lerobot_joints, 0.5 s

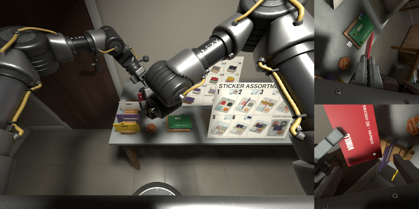R joints 112 -2 -108 126 -67 -37 -77, 474 55 216, 60 37 -71, -66 -27 -70, 99. L joints 99 17 -106 73 -51 50 108, 557 27 212, -35 -60 -72, -68 -37 64, 2. Torso joints 775. Base. Head 0 50. Camera 127 1 617, 64 0 -77, 0 -100 0
{"right_j1.pos": 112.0, "right_j2.pos": -2.3, "right_j3.pos": -107.8, "right_j4.pos": 125.7, "right_j5.pos": -66.7, "right_j6.pos": -37.1, "right_j7.pos": -77.1, "right_grip.pos": 90, "left_j1.pos": 99.3, "left_j2.pos": 16.9, "left_j3.pos": -106.3, "left_j4.pos": 73.0, "left_j5.pos": -51.3, "left_j6.pos": 50.1, "left_j7.pos": 107.9, "left_grip.pos": 2, "t1.pos": 775.2, "forward.pos": 0.0, "left.pos": 0.0, "turn_left.pos": 0.0, "pan.pos": 0.1, "tilt.pos": 50.0}

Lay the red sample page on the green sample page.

{"right_j1.pos": 110.7, "right_j2.pos": -2.6, "right_j3.pos": -109.0, "right_j4.pos": 125.4, "right_j5.pos": -66.4, "right_j6.pos": -41.1, "right_j7.pos": -78.5, "right_grip.pos": 90, "left_j1.pos": 98.3, "left_j2.pos": 16.3, "left_j3.pos": -105.3, "left_j4.pos": 71.7, "left_j5.pos": -52.2, "left_j6.pos": 51.8, "left_j7.pos": 110.3, "left_grip.pos": 0, "t1.pos": 775.2, "forward.pos": 0.0, "left.pos": 0.0, "turn_left.pos": 0.0, "pan.pos": 0.1, "tilt.pos": 50.0}
